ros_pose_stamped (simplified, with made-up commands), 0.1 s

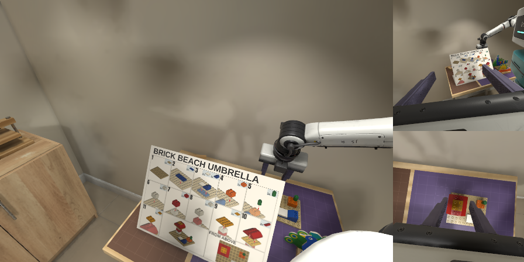R 336 -562 130, 17 -31 -93, -88 -47 0, 60. L 378 271 378, 27 -95 -16, -96 -28 4, 128. Base. Head -37 32. Camera 142 -54 620, 68 -51 -53, -60 -80 0
right_pose: {position: {x: 0.3360, y: -0.5619, z: 0.1300}, orientation: {x: 0.844, y: -0.504, z: 0.156, w: 0.092}}
right_gripper: {position: 0.0596}
left_pose: {position: {x: 0.3781, y: 0.2706, z: 0.3779}, orientation: {x: 0.618, y: -0.447, z: 0.509, w: 0.399}}
left_gripper: {position: 0.1280}
base: {forward: 0.0000, left: 0.0000, turn_left: 0.000}
head: {pan: -0.645, tilt: 0.560}

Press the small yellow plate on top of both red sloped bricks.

right_pose: {position: {x: 0.3264, y: -0.5563, z: 0.1591}, orientation: {x: 0.862, y: -0.474, z: 0.155, w: 0.086}}
left_pose: {position: {x: 0.3779, y: 0.2706, z: 0.3776}, orientation: {x: 0.618, y: -0.447, z: 0.509, w: 0.399}}
